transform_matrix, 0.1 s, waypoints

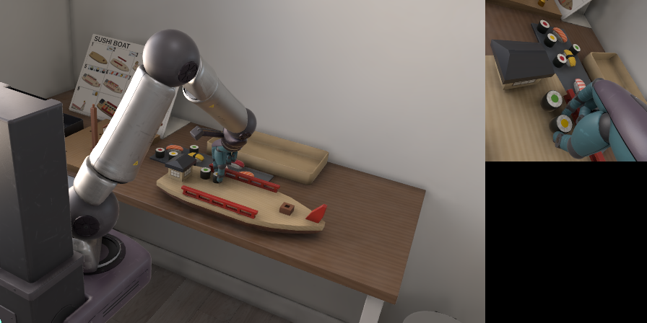R 509 -48 68, 0 0 -100, 74 67 0, 12, tips 15 28 124, 15 66 125, 6 44 69, -10 41 61, -22 40 55. Base. Camera -534 -589 721, 81 37 -46, 46 -88 10
matrix: -0.670 0.743 0.001 0.509 0.743 0.670 0.001 -0.048 0.000 0.001 -1.000 0.068; gripper: 0.012; thumb: 0.015 0.028 0.124; index: 0.015 0.066 0.125; middle: 0.006 0.044 0.069; ring: -0.010 0.041 0.061; little: -0.022 0.040 0.055
base: 0.000 0.000 0.000

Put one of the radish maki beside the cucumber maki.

matrix: -0.668 0.745 0.002 0.509 0.745 0.668 -0.002 -0.048 -0.003 0.000 -1.000 0.068; gripper: 0.015; thumb: 0.015 0.025 0.124; index: 0.015 0.070 0.125; little: -0.021 0.040 0.056
